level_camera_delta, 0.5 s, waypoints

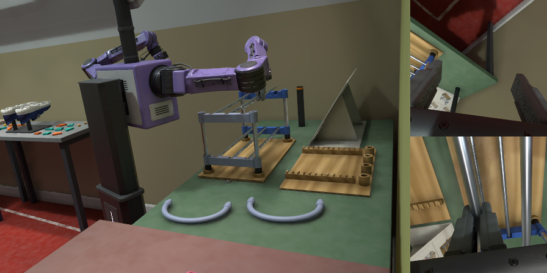R 202 280 1499, 1 100 0, -89 1 45, 11. L -216 171 1935, 38 92 5, -13 0 99, 94. Base. Camera 543, -3 27 96, 99 12 0

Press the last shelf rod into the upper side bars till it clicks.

R501522499501500501489 L500500500 B500500500
